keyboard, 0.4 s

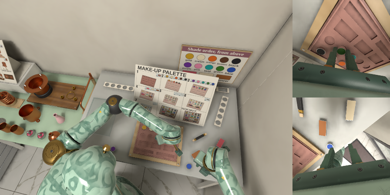R 218 850 124, -1 100 -1, 76 0 -65, 40. L 56 902 283, -7 97 22, -96 0 -29, 24. Base. Camera 935, -4 86 52, 100 5 0

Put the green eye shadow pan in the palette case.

L> d1 f4 z15
